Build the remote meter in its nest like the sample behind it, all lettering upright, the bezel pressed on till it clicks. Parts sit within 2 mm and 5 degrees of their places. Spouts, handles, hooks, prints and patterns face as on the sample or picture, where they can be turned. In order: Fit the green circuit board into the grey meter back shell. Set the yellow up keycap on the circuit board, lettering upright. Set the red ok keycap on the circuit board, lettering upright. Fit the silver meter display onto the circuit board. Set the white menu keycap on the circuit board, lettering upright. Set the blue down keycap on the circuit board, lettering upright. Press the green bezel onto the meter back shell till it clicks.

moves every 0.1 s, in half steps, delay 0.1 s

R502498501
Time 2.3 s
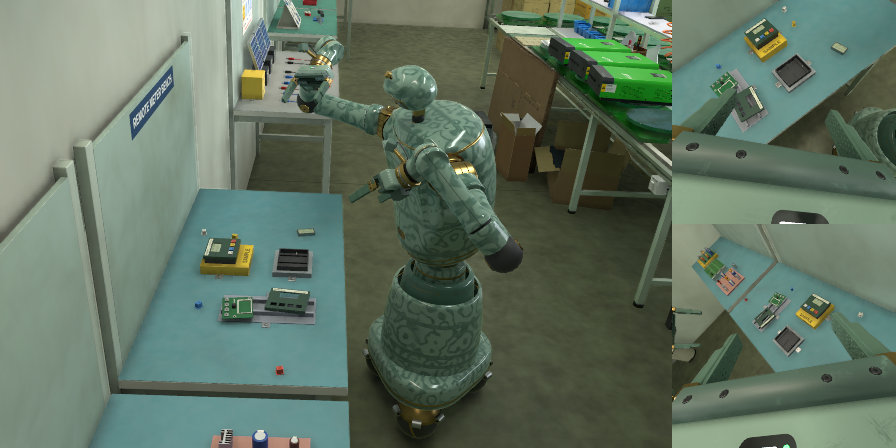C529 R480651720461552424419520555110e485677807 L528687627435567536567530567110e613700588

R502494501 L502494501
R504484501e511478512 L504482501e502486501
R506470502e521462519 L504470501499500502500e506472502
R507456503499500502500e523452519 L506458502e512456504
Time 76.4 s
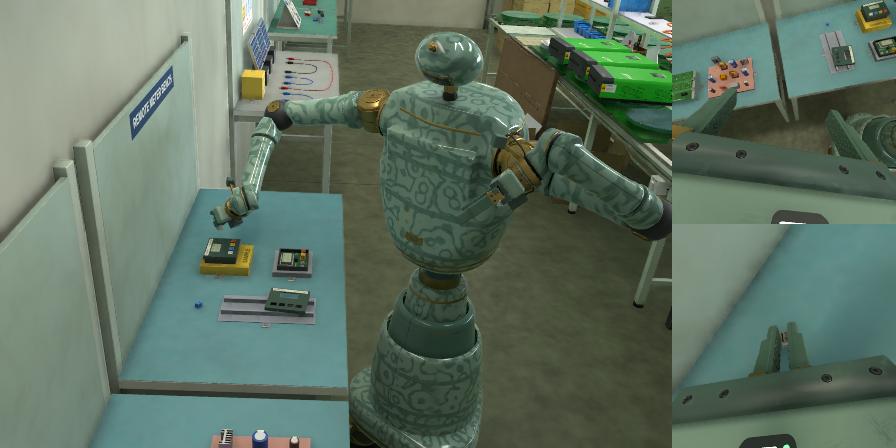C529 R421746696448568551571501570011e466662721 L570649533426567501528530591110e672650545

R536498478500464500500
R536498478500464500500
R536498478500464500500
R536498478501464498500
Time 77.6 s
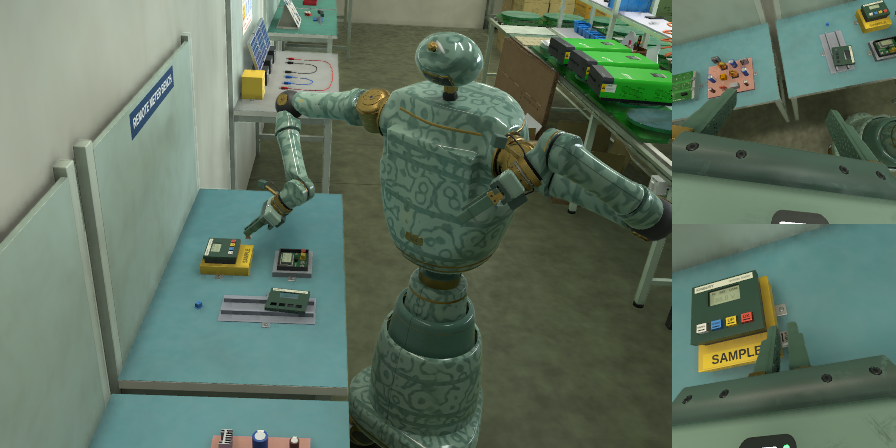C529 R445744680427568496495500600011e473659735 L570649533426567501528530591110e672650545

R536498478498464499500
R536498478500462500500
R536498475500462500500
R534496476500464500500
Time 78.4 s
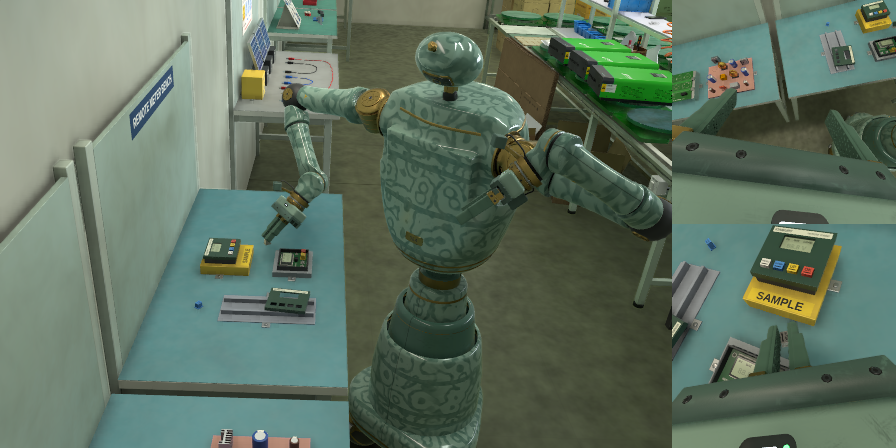C529 R460743669441569458442500582011e478655742 L570649533426567501528530591110e672650545

R537496476500462500500
R537496476498462499500
R534496476498464499500
R534496476500464500500
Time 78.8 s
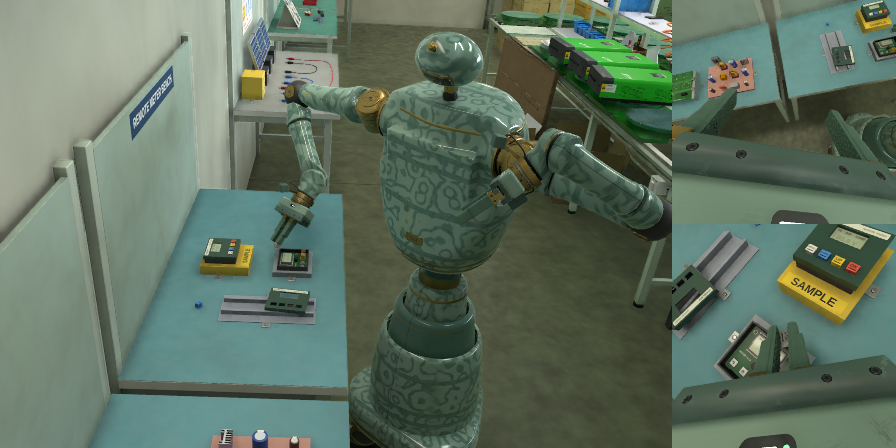C529 R468742664455569443422500562011e479653744 L570649533426567501528530591110e672650545

R536498475500464500500
R536498475498462499500
R537496476497462500500
R537494476499464502500
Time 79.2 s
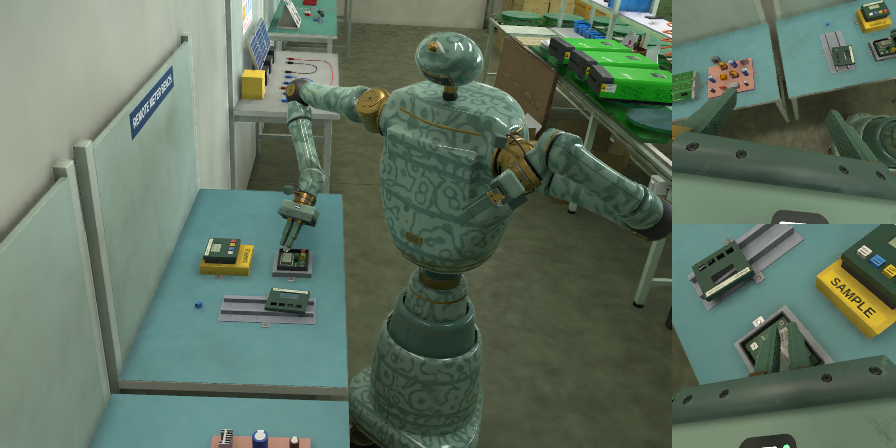C529 R476742658472569433407500538011e480653744 L570649533426567501528530591110e672650545

R534496476500464500500
R534498476501464498500
R532498479500468500500
R527500483498474499500
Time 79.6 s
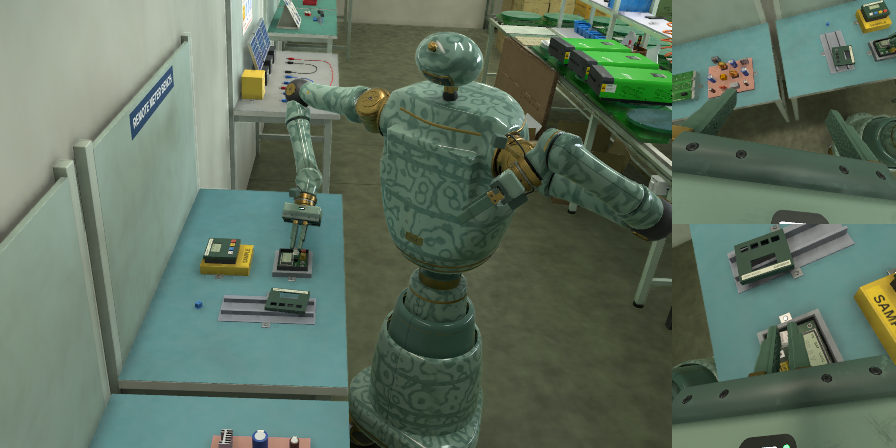C529 R484741653491569428401499512011e479653743 L570649533426567501528530591110e672650545

R517514488498482499500
R508528493500492500500
R501528498
R500518503
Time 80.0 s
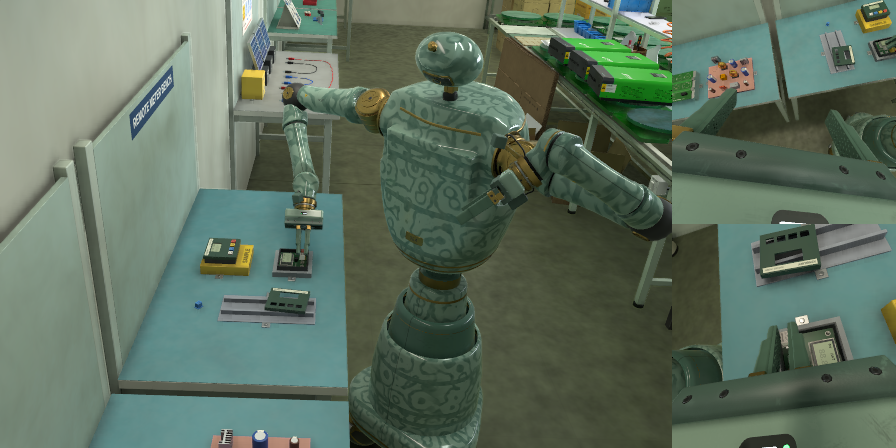C529 R487745650499568427400500501011e476657740 L570649533426567501528530591110e672650545

R502508501
hold
hold
hold
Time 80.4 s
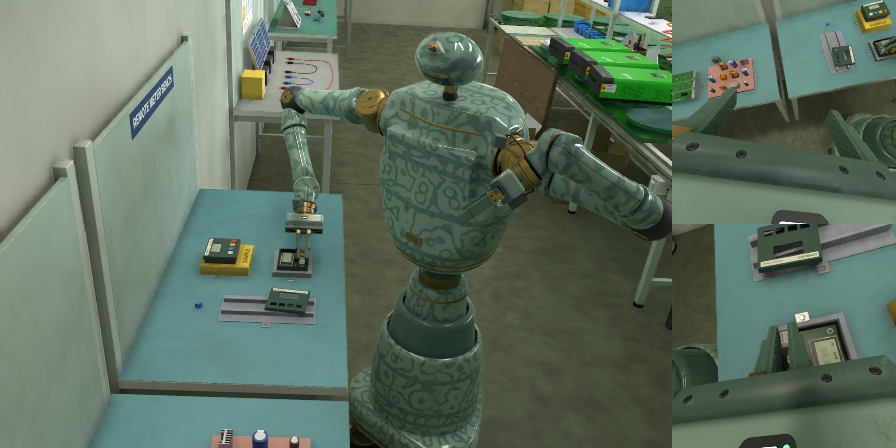C529 R487747651499568427400500501011e476657739 L570649533426567501528530591110e672650545

R499502502
R499506502500498500500
R500508503
R500510503
R500512500
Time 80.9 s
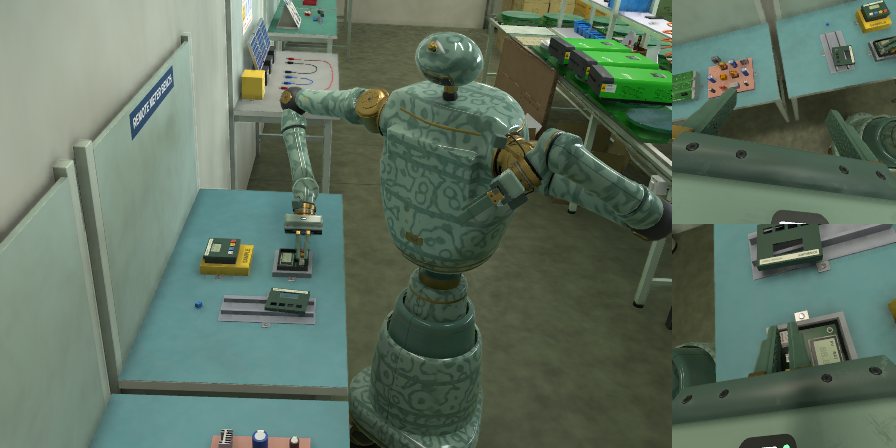C529 R487749651500568427400500500011e476658739 L570649533426567501528530591110e672650545

R500512500
R499512502
R499514502
R499516502
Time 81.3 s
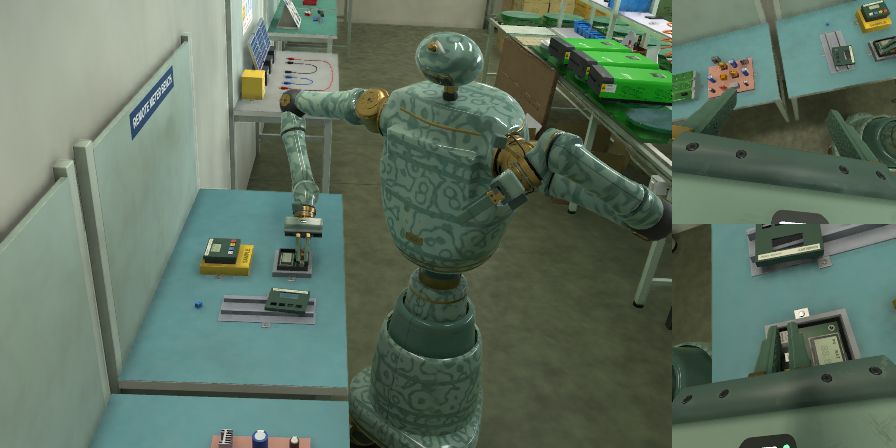C529 R487750651500568427400499500011e475660738 L571649533426567501528530591110e672650545

R499518502
hold
R499518502503500500500
R499514502
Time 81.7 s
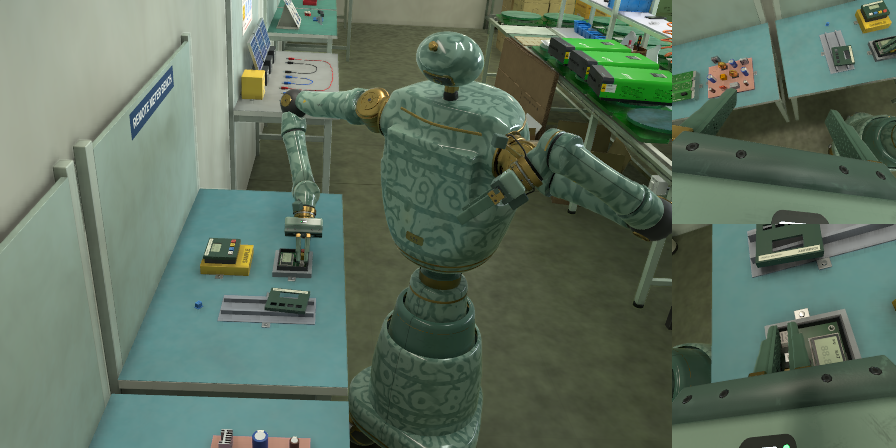C529 R487750651500567426400499500011e476660738 L571649533426567501528530591110e672650545

R499510502
R499506502
R499502502
hold
